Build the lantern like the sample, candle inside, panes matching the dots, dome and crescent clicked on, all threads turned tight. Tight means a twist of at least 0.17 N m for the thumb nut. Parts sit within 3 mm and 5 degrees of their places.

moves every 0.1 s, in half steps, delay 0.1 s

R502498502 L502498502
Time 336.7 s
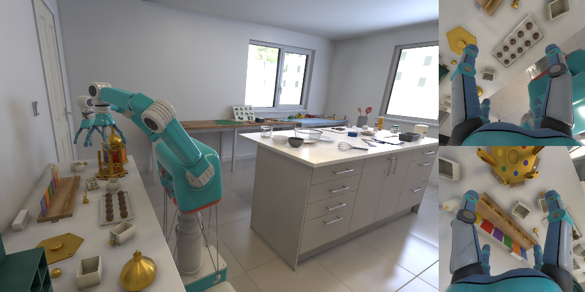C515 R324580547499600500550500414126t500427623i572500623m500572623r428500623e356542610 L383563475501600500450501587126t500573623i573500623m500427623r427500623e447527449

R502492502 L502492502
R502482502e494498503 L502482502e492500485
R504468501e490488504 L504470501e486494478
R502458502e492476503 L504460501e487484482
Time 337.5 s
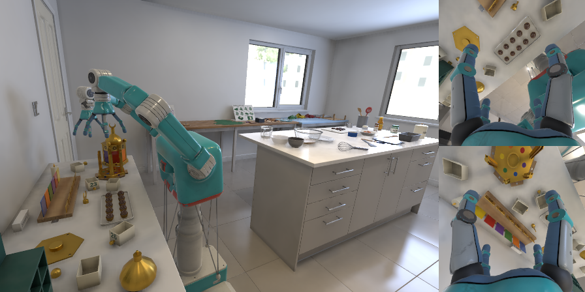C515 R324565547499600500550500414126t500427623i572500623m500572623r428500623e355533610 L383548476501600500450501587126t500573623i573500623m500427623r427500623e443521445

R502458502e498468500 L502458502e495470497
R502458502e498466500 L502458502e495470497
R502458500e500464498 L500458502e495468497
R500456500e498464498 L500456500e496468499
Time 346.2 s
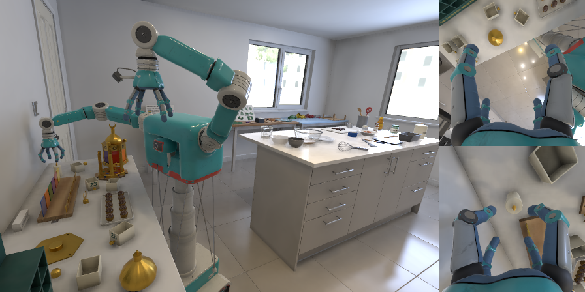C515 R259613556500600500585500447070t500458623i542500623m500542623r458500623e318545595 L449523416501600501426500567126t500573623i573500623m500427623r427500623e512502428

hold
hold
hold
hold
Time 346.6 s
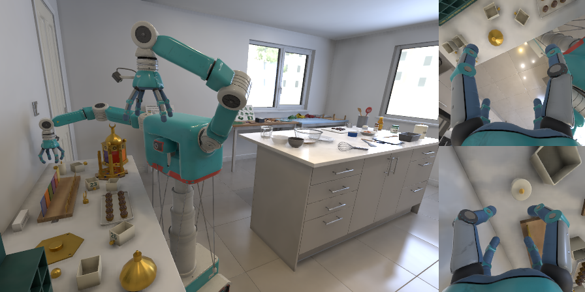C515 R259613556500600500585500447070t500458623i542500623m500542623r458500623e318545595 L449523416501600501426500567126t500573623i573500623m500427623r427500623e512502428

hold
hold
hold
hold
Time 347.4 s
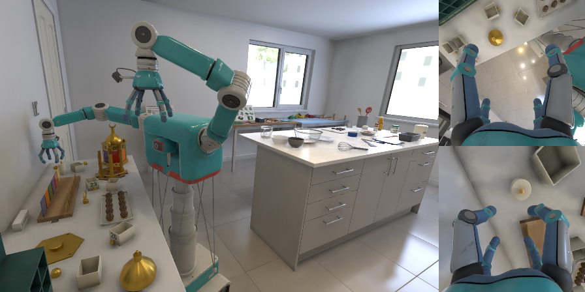C515 R259613556500600500585500447070t500458623i542500623m500542623r458500623e318545595 L449523416501600501426500567126t500573623i573500623m500427623r427500623e512502428

hold
R502498514
R503498530
R505498546
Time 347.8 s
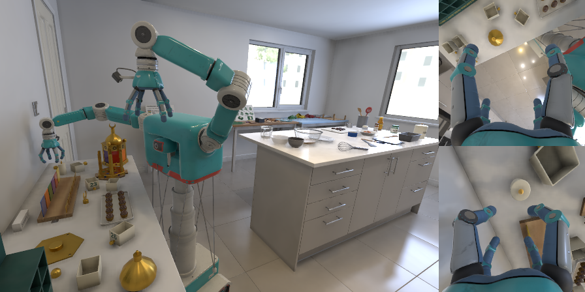C515 R259613558500600500585500447070t500458623i542500623m500542623r458500623e319545597 L449523416501600501426500567126t500573623i573500623m500427623r427500623e512502428

R506498554
R505498546
R503500532
R503500518
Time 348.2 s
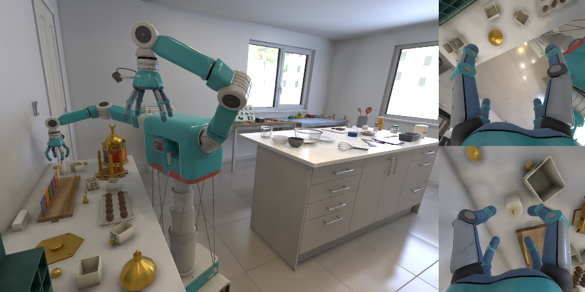C515 R260613567500600500585500447070t500458623i542500623m500542623r458500623e321544603 L449523416501600501426500567126t500573623i573500623m500427623r427500623e512502428

R501498508
hold
R500498502
hold
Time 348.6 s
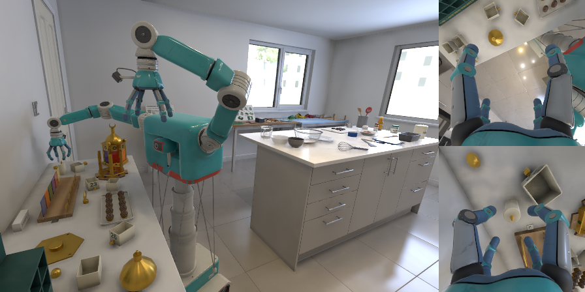C515 R260613569500600500585500447070t500458623i542500623m500542623r458500623e321543604 L449523416501600501426500567126t500573623i573500623m500427623r427500623e512502428

hold
hold
hold
hold
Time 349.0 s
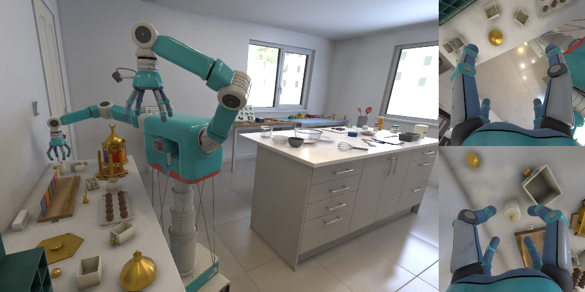C515 R260614569500600500585500447070t500458623i542500623m500542623r458500623e321543604 L449523416501600501426500567126t500573623i573500623m500427623r427500623e512502428

R500508500t500505500i495500500m500495500r505500500
R500522500
R502536500t500505500i495500500m500495500r505500500
R502546500t500505500i495500500m500495500r505500500
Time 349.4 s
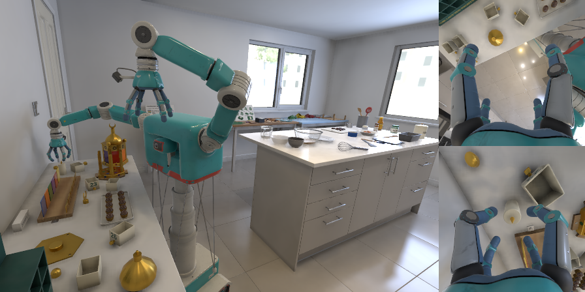C515 R260617569500600500585500447063t500462623i538500623m500538623r462500623e321545603 L449523416501600501426500567126t500573623i573500623m500427623r427500623e512502428

R500540502t500505500i495500500m500495500r505500500
R500528502t500506500i495500500m500495500r505500500
R502512502t500506500i495500500m500494500r505500500
Rt500506500i495500500m500495500r505500500
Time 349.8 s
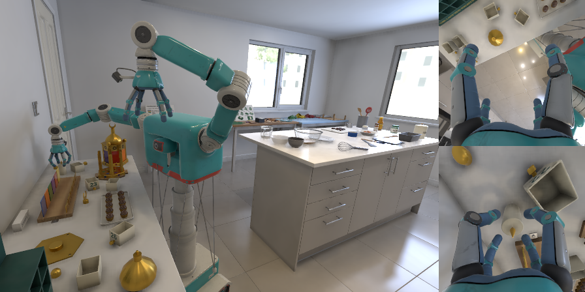C515 R260626569500600500585500447051t500468623i533500623m500533623r467500623e320548602 L449523416501600501426500567126t500573623i573500623m500427623r427500623e512502428

Rt500506500i495500500m500494500r505500500
Rt500506500i495500500m500494500r505500500
R500498500t500506500i495500500m500494500r505500500
Rt500506500i495500500m500494500r505500500
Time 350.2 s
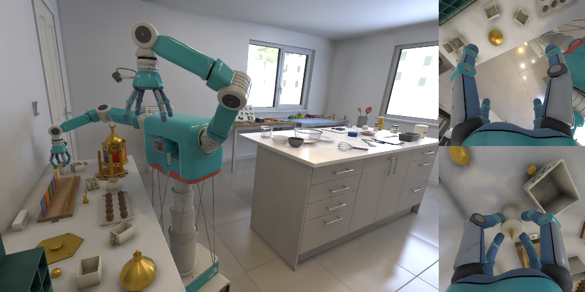C515 R260625569500600500585500447037t500476623i528500623m500527623r472500623e320548602 L449523416501600501426500567126t500573623i573500623m500427623r427500623e512502428

Rt500501500i495500500m500499500r505500500
Ri495500500r505500500
Ri500500499r505500500
Rt500506498i495500498m500493498r504500498
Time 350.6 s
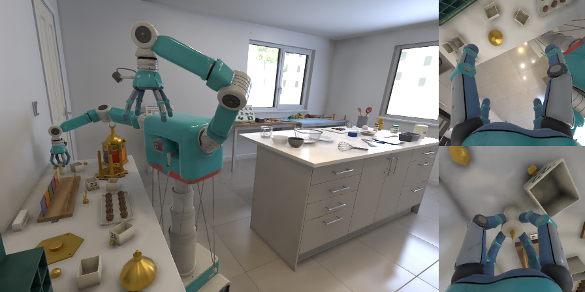C515 R260625569500600500585500447036t500477624i525500624m500526624r476500624e320548602 L449523416501600501426500567126t500573623i573500623m500427623r427500623e512502428

Rt500511496i488500495m500486495r510500495
R502496502t500511496i486500495m500485494r511500495
R504486499
R506472497
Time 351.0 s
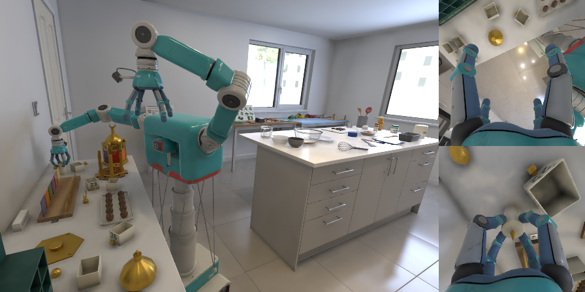C515 R260626569500600500585500447033t500478623i524500623m500524623r478500623e320548602 L449523416501600501426500567126t500573623i573500623m500427623r427500623e512502428

R515456490
R524442482
R532426475
R538418472
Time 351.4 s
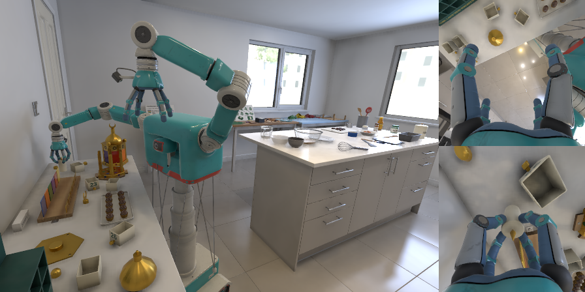C515 R264615566500600500585500447032t500478624i524500623m500524623r478500623e322542606 L449523416501600501426500567126t500573623i573500623m500427623r427500623e512502428

R534424474
R529438477t500511495i485500494m500484494r513500495
R522456484t500513494i484500493m500482492r515500493
R515470492i483500493
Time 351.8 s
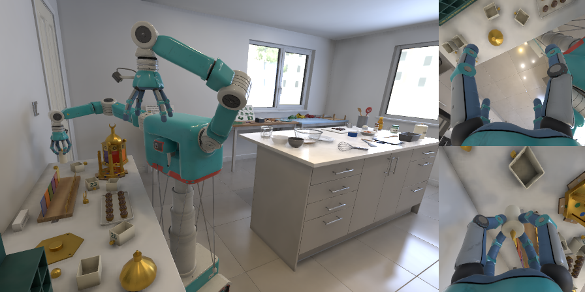C515 R271600561500600500585500447032t500479623i524500623m500524623r478500623e325537609 L449523416501600501426500567126t500573623i573500623m500427623r427500623e512502428

R508484497
R502494500
Rt500511495i485500494m501484494r513500495
Rt500509496i488500495m501487495r510500496
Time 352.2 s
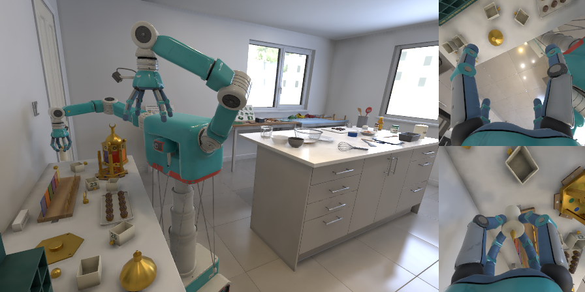C515 R272598560500600500585500447032t500479623i524500623m500524623r478500622e325537609 L449523416501600501426500567126t500573623i573500623m500427623r427500623e512502428

Rm501487495 B499500501
Rm501487495 B492500507
Rm501487495 B480500519
R507494503 B467499535
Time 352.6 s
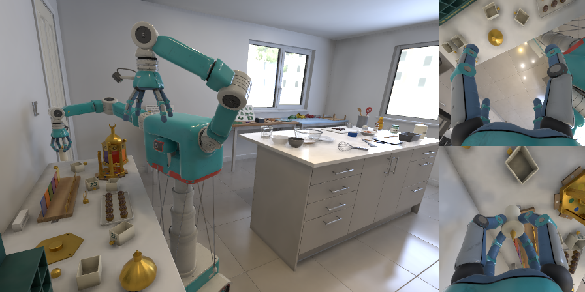C515 R273598559500600501585500448032t500479623i524500623m500524623r478500623e326537610 L451523417501600501425500567126t500573623i573500623m500427623r427500623e517502432

L512494510 B456499548
B448500556
R500498500 B443500564
B442500571
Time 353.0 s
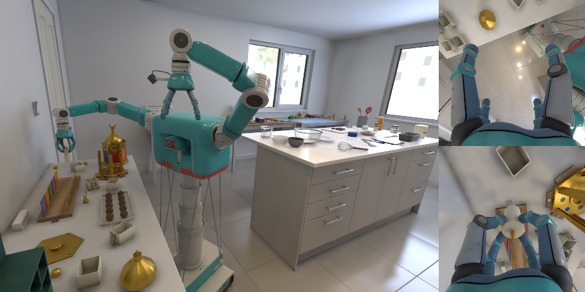C515 R284598556500600500591500458032t500479623i524500623m500524623r478500623e331537612 L478523436501600501418500558126t500573623i573500623m500427623r427500623e543502459

L502498500 B444501572
R500498498 B450502570
B461502565
B473503557
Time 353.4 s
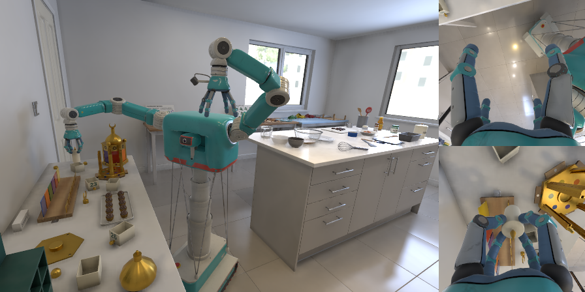C515 R298597553500600500595500470032t500479623i524500623m500524623r478500623e336537613 L505523459501600501412500547126t500573623i573500623m500427623r427500623e565502487

R499500496 B487503541
R498500500 L495498497
hold
R497498505 L496498501
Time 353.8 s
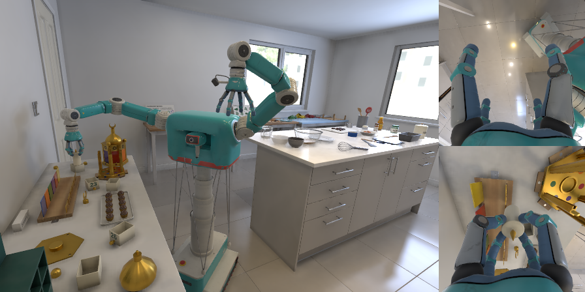C515 R302598542500600500598500478032t500479623i524500623m500524623r478500623e335537606 L517523465501600501408500539126t500573623i573500623m500427623r427500623e573502497

R500496510498500500500
L503496506
hold
R500498498m501487495
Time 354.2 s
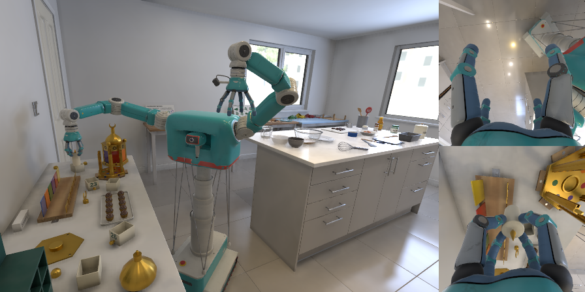C515 R302598542500600500598500478032t500479623i524500623m500524623r478500623e335537606 L517523465501600501408500539126t500573623i573500623m500427623r427500623e573502497

Rm501487495
Rm501487495
Rm501487495 B500500500
R505492505500498500500m501487495
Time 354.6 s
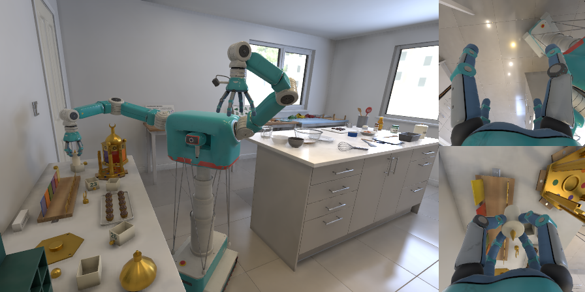C515 R302598542500600500598500478032t500479623i524500623m500524623r478500623e335537606 L517523465501600501408500539126t500573623i573500623m500427623r427500623e573502497

R510482513500496500500m501487495
R518468522500492500500m501487495
R525458529500488500500m501487495
R535446541500482500500m502487495
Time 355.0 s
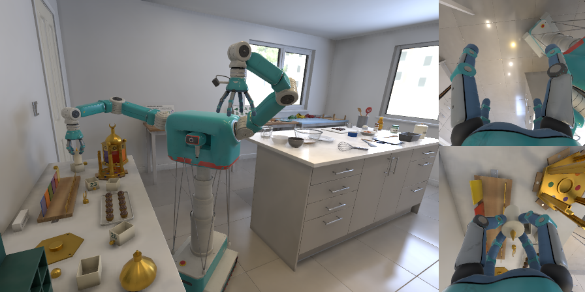C515 R305593545500600500599500483032t500479623i524500623m500524623r478500623e337535612 L517523465501600501408500539126t500573623i573500623m500427623r427500623e573502497

R542438550500478500500m502487495
R550440559500476500500m502487495
R555452564500476498500t500510496i487500495m502486495r511500495
R559470570500476498500t500511496i485500494m502484494r513500495
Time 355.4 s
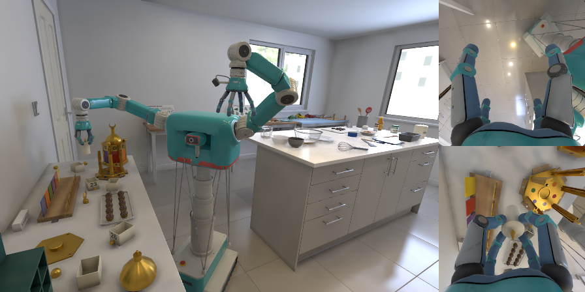C515 R315582557499600500600501500032t500479623i524500623m500524623r478500623e342531626 L517523465501600501408500539126t500573623i573500623m500427623r427500623e573502497

R562486573500476500500t500512495i484500493m502483493r515500494
R559508570502476500500t500511496i485500494m502484494r513500495
R555530564502476498500i486500494m502485494r512500495e543502566
R540546546500478498500t500510496i487500495m502486495e532508550
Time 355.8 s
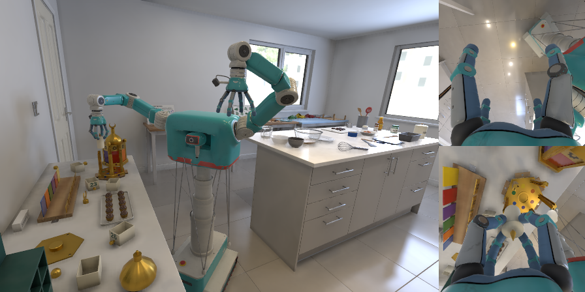C515 R328581572500600500598500518032t500479623i524500623m500524623r478500623e352530643 L517523465501600501408500539126t500573623i573500623m500427623r427500623e573502497

R525552529500484500500m502486495
R510542515500490500500t500509496i488500495m502487495r511500496
R503528506500494500500m502487495
R500514500500496500500m502486495
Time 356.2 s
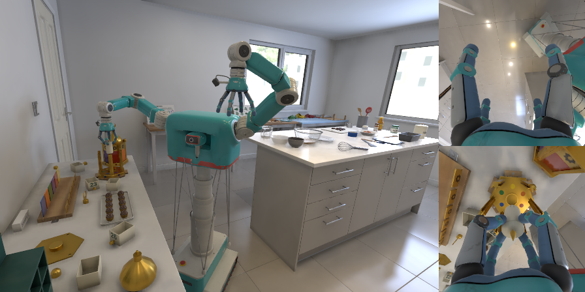C515 R332592578500600500596500529032t500479624i524500623m500524623r478500623e354530647 L517523465501600501408500539126t500573623i573500623m500427623r427500623e573501497

R502504500m502487495
R500500500m502487495
Rm502487495
Rm502487495
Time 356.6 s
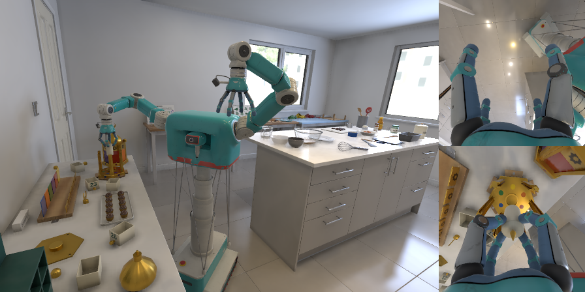C515 R332593577500600500595500530032t500479623i524500623m500524623r478500623e354530646 L517523465501600501408500539126t500573623i573500623m500427623r427500623e573501497

Rm502487495
Rm502487495
Rm502487495
Rm502487495
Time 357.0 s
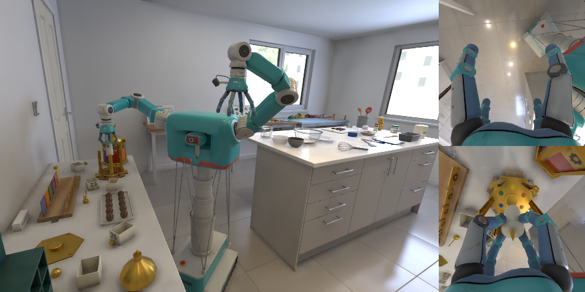C515 R332593577500600500595500530032t500479623i524500623m500524623r478500623e354530646 L517523465501600501408500539126t500573623i573500623m500427623r427500623e573501497

Rm502487495
Rm502487495
Rm502487495
Rm502487495
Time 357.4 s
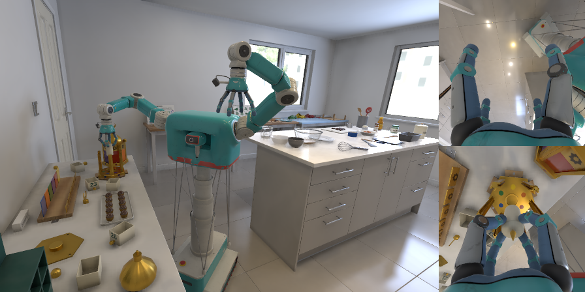C515 R332593577500600500595500530032t500479623i524500623m500524623r478500623e354530646 L517523465501600501408500539126t500573623i573500623m500427623r427500623e573501497

R502508500m502486495
R504520497m502486495
R504542497500500502500m502487495
R502562500m502487495
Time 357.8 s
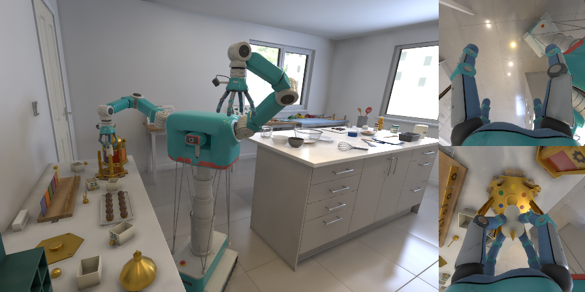C515 R333597577500600500595500530032t500479623i524500623m500524623r478500623e353530645 L517523465501600501408500539126t500573623i573500623m500427623r427500623e573501497

R500572500t500510496i487501495m502486495r512501495
R500572500t500511495i485501494m502484494r513501494
R502556502t500512495i484501493m502482493r515501493
R502534502i483501493m502482493r516501493
